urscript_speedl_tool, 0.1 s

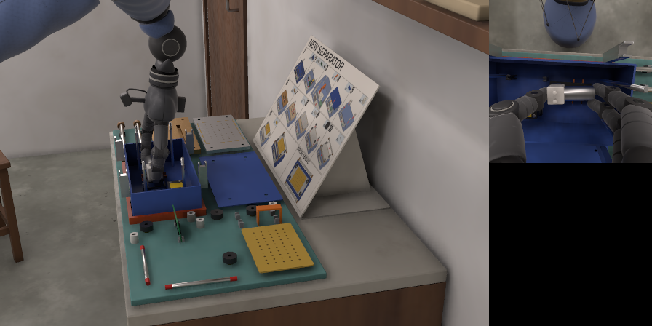R -206 589 1329, -17 98 -4, -21 1 98, 71, tips 0 -48 177, 15 48 178, -15 44 178. Base. Camera 650, -1 41 91, 100 2 0

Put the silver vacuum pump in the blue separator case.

speedl(in_tool([-0.005, 0.001, -0.004, -0.02, -0.27, 0.17]), a=5)
rq_move(160)
set_thumb([0.000, 0.000, 0.000])
set_index([0.000, 0.000, 0.000])
set_middle([0.000, 0.000, 0.000])
set_base([0.000, 0.000, 0.00])
